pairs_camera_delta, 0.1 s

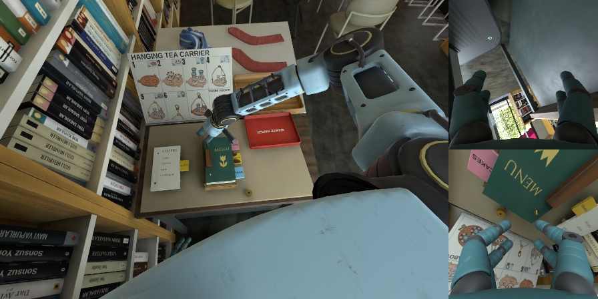R -55 -67 754, -28 20 94, -69 64 -34, 36, tips 19 -26 131, 19 26 131, -19 26 131, -19 -26 131. L -137 426 769, 52 -14 84, -30 -95 2, 112, tips 19 66 131, 19 -66 131, -19 -66 131, -19 66 131. Base. Head -27 60. Camera 1529, 0 -50 -87

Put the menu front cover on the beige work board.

R: position x=-3 y=+33 z=-21 rotation rx=+2.4 ry=+9.9 rz=+21.4 grip=-1 thumb thumb_x=+0 thumb_y=+0 thumb_z=+0 index index_x=+0 index_y=+0 index_z=+0 middle middle_x=+0 middle_y=+0 middle_z=+0 ring ring_x=+0 ring_y=+1 ring_z=+0 | L: position x=+0 y=+0 z=+0 rotation rx=+0.1 ry=+0.0 rz=+0.0 | base forward=+0 left=+0 turn_left=+0.0 | head pan=+0.0 tilt=-0.1
